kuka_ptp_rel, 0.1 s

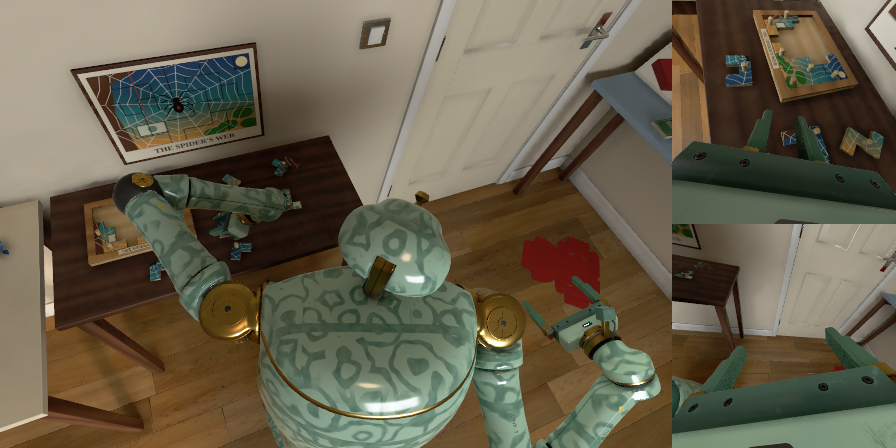R joints -49 6 104 140 -78 90 -95, 180 -446 250, 89 17 -43, 36 -85 40, 110. L joints 113 47 -124 125 122 -141 39, 424 357 87, 8 73 -68, 99 -10 0, 32. Torso joints 235. Base. Camera -129 121 1035, 51 -9 -85, -1 -100 9

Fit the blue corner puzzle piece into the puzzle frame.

L: PTP_REL {A1 -0.61, A2 -3.15, A3 -0.51, A4 -1.31, A5 1.86, A6 1.95, A7 2.90}
